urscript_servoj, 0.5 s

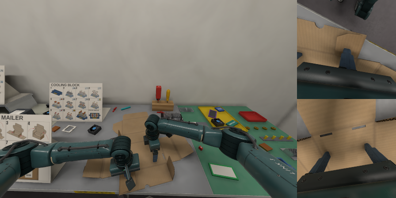R joints 67 14 -86 83 68 -86 -35, 457 -17 15, 0 -1 -100, -97 -23 0, 100. L joints 61 35 -87 120 62 -90 97, 330 95 21, 1 0 -100, -22 98 0, 0. Torso joints 392. Base. Camera 116 1 545, 87 1 -50, 1 -100 0
servoj([1.1749, 0.2522, -1.4981, 1.4473, 1.1931, -1.5018, -0.6105]) # right
rq_move(22) # right
servoj([1.0595, 0.6171, -1.5179, 2.0919, 1.0799, -1.5627, 1.6859]) # left
rq_move(255) # left
set_torso([0.392])
set_base([0.000, 0.000, 0.0000])

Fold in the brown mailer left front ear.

servoj([1.2518, 0.2606, -1.4399, 1.4408, 1.2539, -1.5800, -0.6463]) # right
rq_move(158) # right
servoj([1.1044, 0.6509, -1.4658, 2.1615, 1.1543, -1.6204, 1.7008]) # left
set_torso([0.391])
set_base([0.000, 0.000, -0.0003])
